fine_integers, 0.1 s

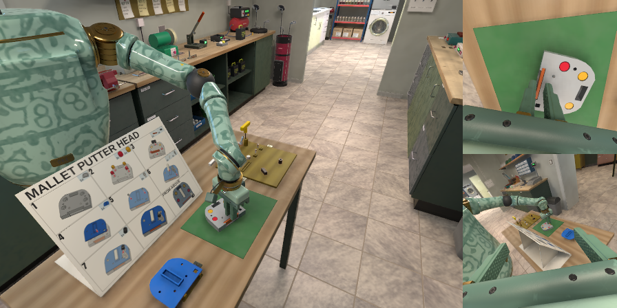R 347 -283 432, 23 94 -26, 95 -28 -14, 110. L 514 337 33, 0 1 -100, -100 -2 0, 14. Base. Camera 939 -11 622, -64 53 -56, 65 76 -1
34748,-28336,43173,-16642,-11159,-11322,11000,51378,33662,3293,-22408,21946,128,1371,0,0,0

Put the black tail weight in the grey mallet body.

34708,-28312,43198,-16641,-11164,-11328,11000,50879,34982,5051,-23071,21254,136,2571,0,1,0
